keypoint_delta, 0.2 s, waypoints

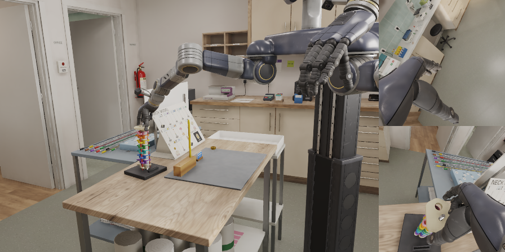R -245 327 1439, -22 97 -11, -51 -2 86, 59, tips 15 -4 124, 15 97 125, 6 44 73, -10 41 64, -22 39 58. L 258 66 577, 0 100 0, 92 0 40, 96, tips 15 12 123, 21 -106 124, 4 -106 125, -13 -107 122, -28 -104 102. Base. Camera 565, -1 23 97, 100 4 0

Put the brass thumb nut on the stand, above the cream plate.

R501491501498501504503501496t500500500i500500500m500500501r500500502l500500501 L500500500500500500500500500 B500500500
